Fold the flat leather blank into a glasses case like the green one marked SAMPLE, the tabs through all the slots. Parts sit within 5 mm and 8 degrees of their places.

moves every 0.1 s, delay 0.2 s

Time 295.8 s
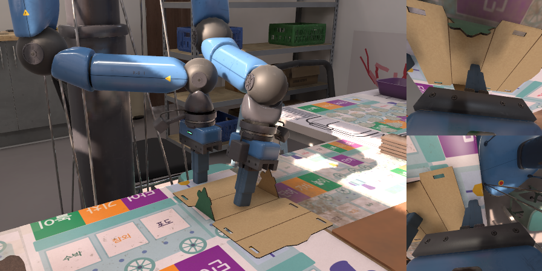C518 R500593453500600500445500583000e421521455 L520592424481597485555498417000e508519508

hold
R504501494
R507501489
R506500490
R504498494
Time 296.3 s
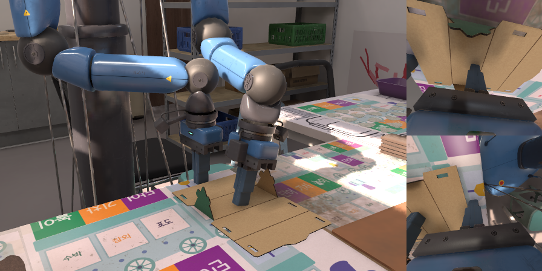C518 R501593452500600500445500583000e421521455 L519592425481597486555498417000e507519508

R504495495
R504492495
R505489494496500497500
R506487493492500495500
R507486491488500492500
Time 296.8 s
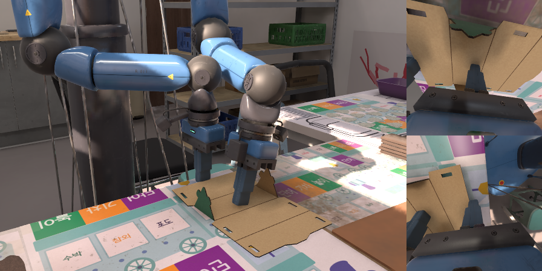C518 R501591450500600500444500583000e423521455 L519592425481597486555498417000e507519508

R508486489485500490500
R510487487484500489500
R511489485484501488500
R513495482484501488500
R513499480484500489500
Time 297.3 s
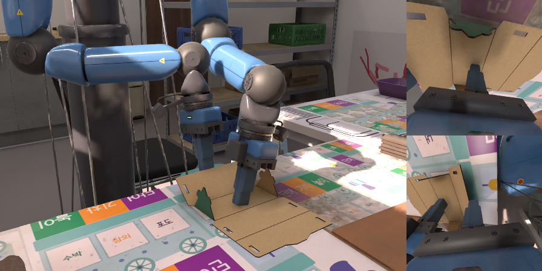C518 R504583446515596477446528580000e417521455 L519592425481597485555498417000e507519508

R514501481485500490500
R512501483487500491500
R508500490492500495500
R503500496
hold
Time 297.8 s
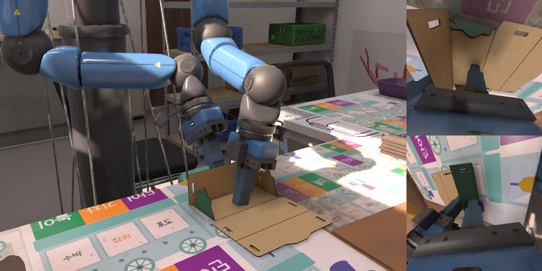C518 R510583437531582453454557568000e414521454 L519592425481597486555499417000e507519508

hold
R504502494498499498500 L499506502503499503500
R507503489496499496500 L499505502505499504500
R507505489497499498500 L499504502506499504500
R506506490 L499504502505499504500
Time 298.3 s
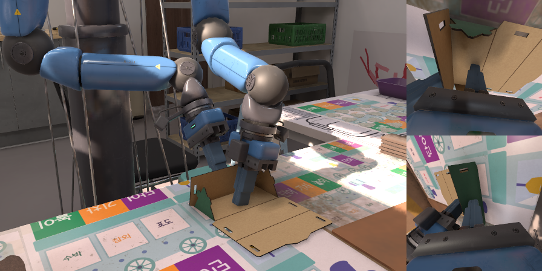C518 R512583435534580451455560566000e414521454 L519592425479597488556502417000e508519507

R504506492
R502505496 L499503502
R498502501 L499501502
R496500506500500500500 L501498500501500499500
R496503507 L508491491499500495500
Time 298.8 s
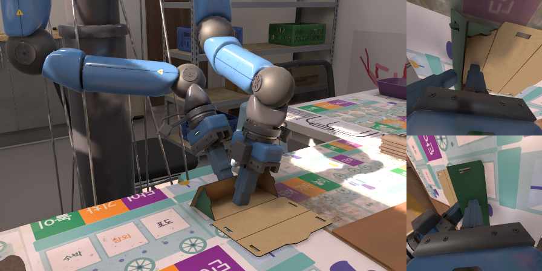C518 R514584432535579449455562565000e416521455 L519591425476597492557507418000e509518504

R498505506 L515485481496500491500
R498507506 L523485474497500489500
R499509506 L529489469499500488500
R501509504 L531494464498500487500
R502508503 L530499461496499487500
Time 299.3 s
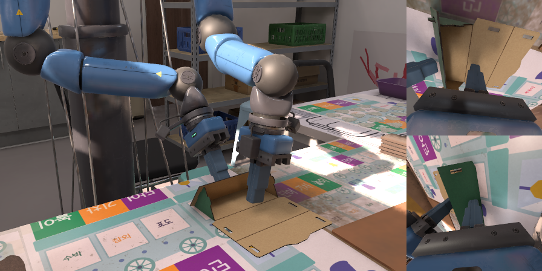C518 R512587435535579449455562565000e415521454 L527586416489599489557497418000e510517500

R503506502 L528503461495499488500
R503503501 L525506462495499490500
R502501499 L519508467496499492500
L514511475497499494500
R500500499 L508513486
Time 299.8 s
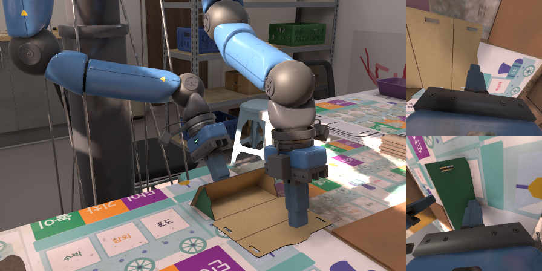C518 R514590436535579449455562565000e417521455 L542587395510598482555479419000e515509482

L503513495
L501508500
hold
hold
hold
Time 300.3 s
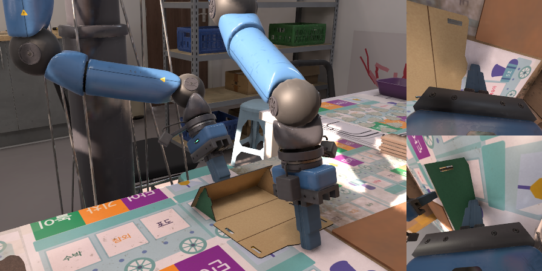C518 R514590436535579449455562565000e417521455 L545592390514597480555476420000e517501471

L497501506
L495501511
L495501510
L497500506
L498497503
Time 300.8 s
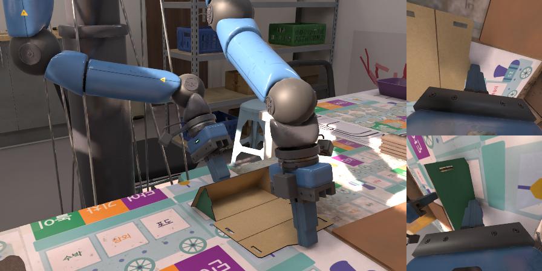C518 R514591436535579450455561565000e417521455 L544592392514597479555475420000e516504475

L498495502
R502500498 L498492503502500501500
L497489504503500502500
L496487506504500503500
L494487508506500504500
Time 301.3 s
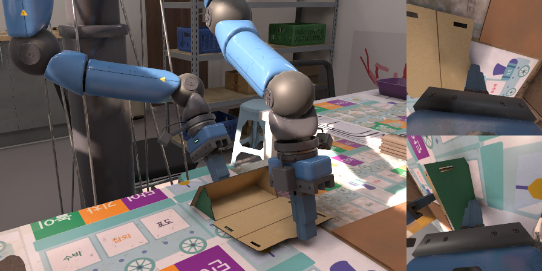C518 R513591436535579450455561565000e417521455 L544589393514597480555476420000e515506477

L493488511509500507500
L492490513512500508500
L490494515512500508500
L488497517509500507500
L487501519506500505500
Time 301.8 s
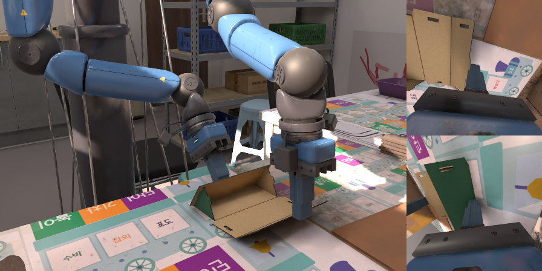C518 R513590437535579450455561565000e417521455 L541582397505600493557492418000e517504475

L484507523505501503500
L485507521505501503500
L487506517505500504500
L493510509
L499515501
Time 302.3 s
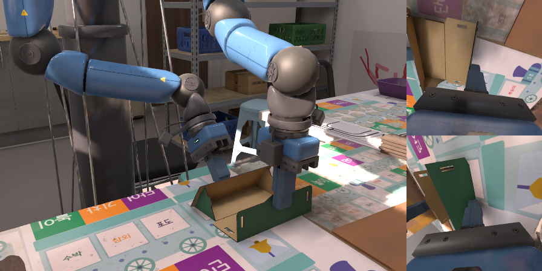C518 R514590436535579449455561565000e417521455 L535582406498600503557504418000e515507479

L503517495499500499500
L504517494497500497500
L503514497496500497500
L501510499497500498500
L500505501
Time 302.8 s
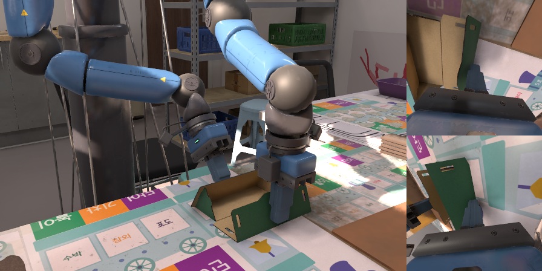C518 R514590436535579449455562565000e418521455 L535590405499600502557502418000e515506478

L498499503
L498492504
L497486504
L496481506
L494478509
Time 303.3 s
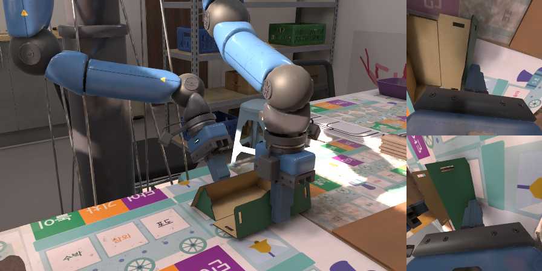C518 R514590436535579449455561565000e417521455 L535588406501600499557499418000e515507480

L491478513
L488480517
L485482521
L483486524501500501540
L481492527501500501540
